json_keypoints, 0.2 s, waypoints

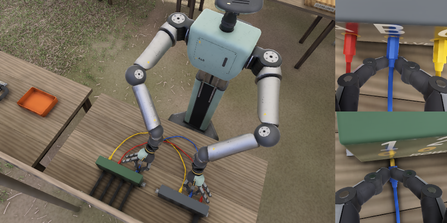R 680 -104 902, 57 -13 -81, 3 -98 17, 0, tips 0 -10 144, 23 95 136, 0 5 146, -23 96 135. L 645 214 896, 50 19 -84, 11 -98 -15, 2, tips 0 12 144, 23 -95 136, 0 -8 146, -23 -97 134. Base. Camera 942 142 2148, -46 -20 -86, -49 87 6
{"right": {"points": [612.2, -88.3, 999.8, 680.1, -93.9, 900.5, 680.6, -113.6, 903.9], "thumb": [0.0, -9.6, 144.5], "index": [23.0, 94.8, 135.9], "middle": [0.0, 5.0, 146.1], "ring": [-23.0, 95.8, 135.1]}, "left": {"points": [584.5, 191.4, 997.5, 646.0, 202.9, 894.5, 643.5, 224.3, 897.7], "thumb": [0.0, 11.6, 143.5], "index": [23.0, -94.9, 135.7], "middle": [0.0, -7.9, 145.5], "ring": [-23.0, -96.9, 134.1]}, "base": [0.0, 0.0, 0.000]}

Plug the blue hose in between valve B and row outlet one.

{"right": {"points": [614.3, -88.6, 997.1, 682.5, -93.6, 898.0, 683.1, -114.2, 901.6], "thumb": [0.0, -7.0, 143.5], "index": [23.0, 95.9, 135.3], "middle": [0.0, 1.0, 144.5], "ring": [-23.0, 95.3, 135.6]}, "left": {"points": [608.2, 192.8, 1003.6, 671.5, 205.7, 902.0, 668.9, 225.3, 904.8], "thumb": [0.0, -28.1, 113.4], "index": [23.0, -89.0, 140.0], "middle": [0.0, 44.1, 91.8], "ring": [-23.0, -87.4, 140.9]}}
